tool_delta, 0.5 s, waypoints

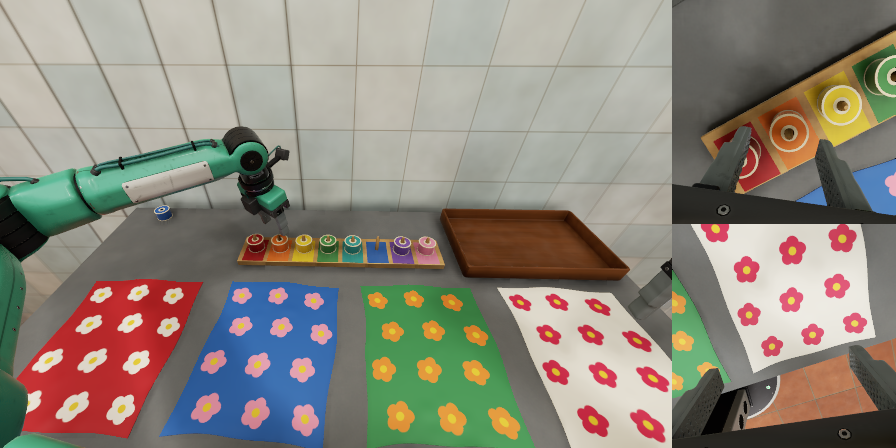R 455 317 202, 0 100 0, 98 0 -20, 110. L -149 432 529, 10 98 16, 76 3 -65, 57. Base. Head 11 39. Camera 527, 0 63 77, 100 0 0

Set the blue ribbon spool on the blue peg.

R500499500500500500500 L436314483508499455509 B500500500
